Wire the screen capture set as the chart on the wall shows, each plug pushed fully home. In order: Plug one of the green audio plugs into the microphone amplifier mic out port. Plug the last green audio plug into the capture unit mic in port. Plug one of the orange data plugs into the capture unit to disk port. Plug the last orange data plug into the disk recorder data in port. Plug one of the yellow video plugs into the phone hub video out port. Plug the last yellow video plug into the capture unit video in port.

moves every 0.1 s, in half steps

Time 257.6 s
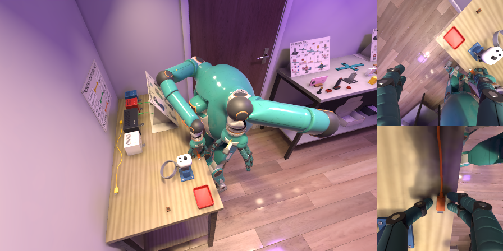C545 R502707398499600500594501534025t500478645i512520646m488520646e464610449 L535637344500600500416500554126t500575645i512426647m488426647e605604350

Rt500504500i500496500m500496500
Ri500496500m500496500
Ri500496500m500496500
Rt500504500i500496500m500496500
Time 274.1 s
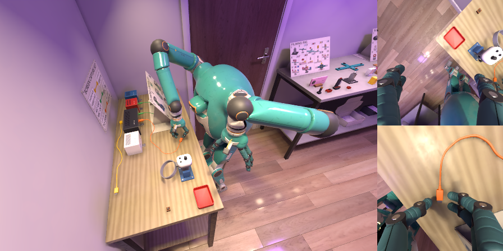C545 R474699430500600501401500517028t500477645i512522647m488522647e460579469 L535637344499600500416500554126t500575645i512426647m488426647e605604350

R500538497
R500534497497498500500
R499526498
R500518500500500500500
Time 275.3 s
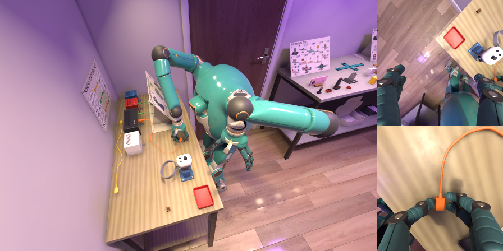C545 R474707429500600500401500516020t500481646i512518646m488517646e461583463 L535637344499600500416500554126t500575645i512426647m488426647e605604350

Rt500505500i500496500m500496500
Rt500505500i500496501m500496501
Rt500506499i500496500m500496500
Rt500503499i500495500m500495500
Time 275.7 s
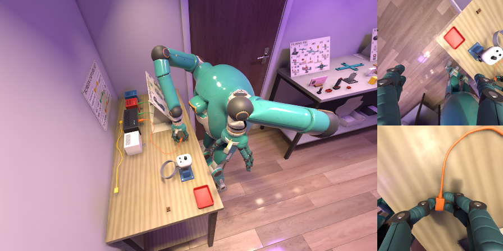C545 R474707429500600500401500516013t500484646i512514647m488514647e461584464 L535637344499600500416500554126t500575645i512426647m488426647e605604350

R498506501t500504498i500498499m500498499
Rt500510496i500494498m500494498
Rt500516493i500490496m500490496
Rt500517493i500489496m500488495
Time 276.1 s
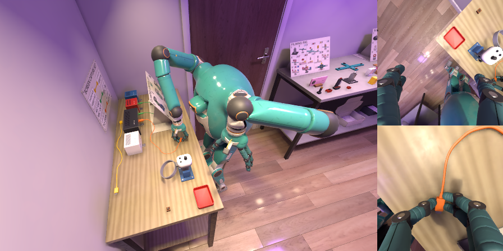C545 R474707429500600500401500516010t500486645i512512646m488513646e461584463 L535637344499600500416500554126t500575645i512426647m488426647e605604350

hold
Ri500490496
R500498500
R500490500
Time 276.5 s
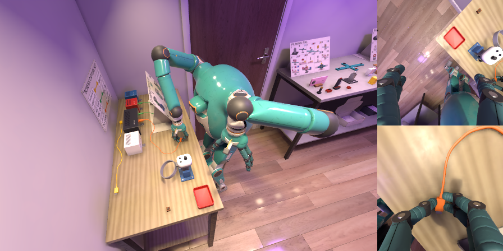C545 R474706429500600500401500516009t500486645i512512646m488513646e461584463 L535637344499600500416500554126t500575645i512426647m488426647e605604350

R500476500t500513495i500492497m500490497
R500464500t500510496i500493497m500492497
R500450500
R496436501500498500500t500511496m500491497e494466541
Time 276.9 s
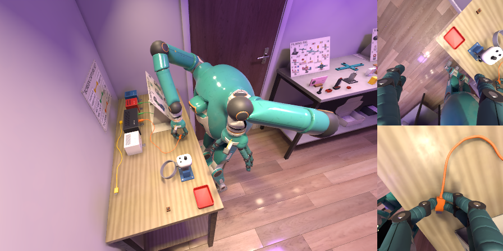C545 R474697429500600500401500516010t500486645i512512646m488514647e460579468 L535637344499600500416499554126t500575645i512426647m488426647e605604350

R482436499500492500500e486470547
R468442495500484500500
R459460494500476500500
R457470494500470500500
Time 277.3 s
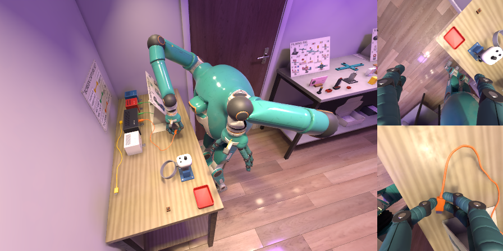C545 R468687429500600500400500505010t500486645i512512646m488514647e455575479 L535637344499600500416500554126t500575645i512426647m488426647e605604350

R455478495500468500500
R454480493500468500500
R455482492500472500500
R461484493500476500500
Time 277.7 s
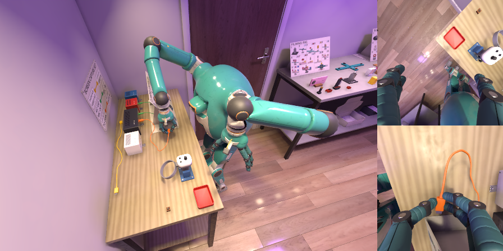C545 R458682427500600500402500480010t500486645i512512646m488514647e448578485 L535637344499600500416499554126t500575645i512426647m488426647e605604350

R469488497500480500500
R480492498500486500500
R489496499
hold
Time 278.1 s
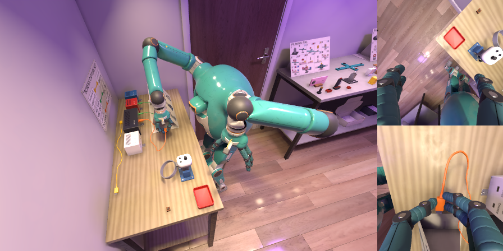C545 R454680427500600500404500472010t500486645i512512646m488514647e445580488 L535637344499600500416500554126t500575645i512426647m488426647e605604350

hold
hold
R482502499500486500500e495506504
R458502498500470500500e483518511
R432504495498454501500e471532518
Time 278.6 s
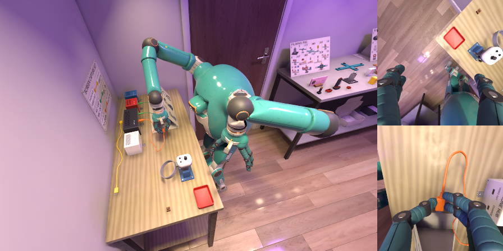C545 R450680427500600500407500462010t500486645i512512646m488514647e444581489 L535637344499600500416499554126t500575645i512426647m488426647e605604350

R418508496500444500500e463544521
R413504500500440500500t500512495i500492497m500490496e466544525
R418504509498438501500t500513494i500491496m500489495e471538528
R424510527498444501500t500515493i500489496m500487495e472534538
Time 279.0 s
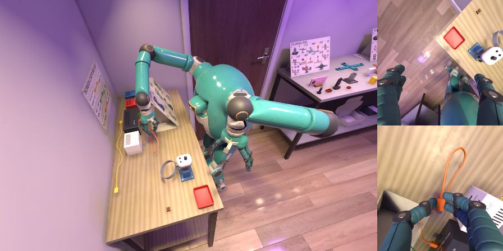C545 R434682427500600500427500431010t500486645i512512646m488514647e437591494 L535637344499600500416499554126t500575645i512426647m488426647e605604350

R429512546498450501500e475526548
R441518570500460500500e477518564
R452516587500470500500e484508579
R462516597500478500500t500513495i500491497m500489496e489506586
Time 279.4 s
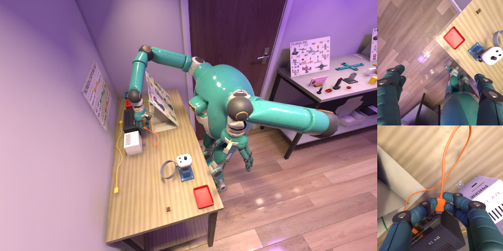C545 R419685442500600500457500410009t500487645i512512646m488514647e432595508 L535637344499600500416500554126t500575645i512426647m488426647e605604350

R466510599498482501500t500510496i500493497m500491497e497502589
R470510601500488500500e501502588
R471506602501492502500e507502589
R473504601e513502587
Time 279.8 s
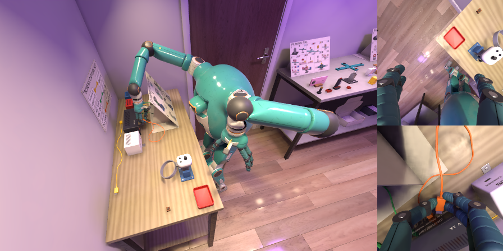C545 R412687463500600500466500406010t500486645i512513646m488514647e432596527 L535637344500600500416500554126t500575645i512426647m488426647e605604350

R472498599500496500500e519502585
R471500602e522506582
R473504604502498499500e525508580
R471500602501496502500e530508576
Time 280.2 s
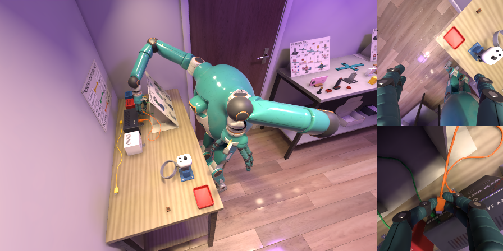C545 R407687486500600500468500405010t500486645i512513646m488514647e437597546 L535637344499600500416500554126t500575645i512426647m488426647e605604350

R473500601e533510573
R473500604502498499500e534512568
R473502604502498499500e534514562
R471500602501496502500e536512558
